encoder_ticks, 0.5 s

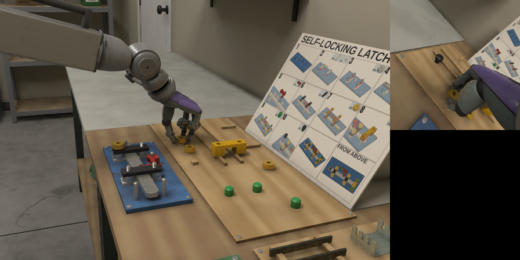R joints -71 74 193 8 -38 -13, 273 726 15, 0 0 -100, 19 98 0, 19, tips 15 29 122, 24 61 123, 6 65 123, -8 29 70, -17 31 60. Torso joints 705. Base. Camera 920 86 376, -64 68 -35, 72 69 3
1245,2894,193,2141,1618,1900,19,15,29,122,24,61,123,6,65,123,-8,29,70,-17,31,60,705,0,0,2048

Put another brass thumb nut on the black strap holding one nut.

1264,2943,168,2201,1554,1794,3,16,37,119,23,56,121,6,63,122,-8,29,64,-17,31,57,705,0,0,2048
